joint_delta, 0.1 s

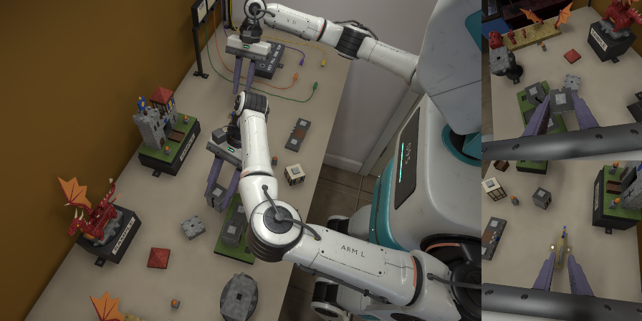R joints 72 38 -49 57 -95 99 -73, 591 -284 929, 2 42 -91, 100 -4 0, 28. L joints 95 4 -97 74 -105 113 139, 525 111 951, 16 55 -82, 96 -28 0, 44. Torso joints 336. Base. Camera 349 447 1715, 17 -51 -84, -95 -31 0

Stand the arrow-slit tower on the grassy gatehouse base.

R500500500501500501501500 L519459458440576497575490 T499
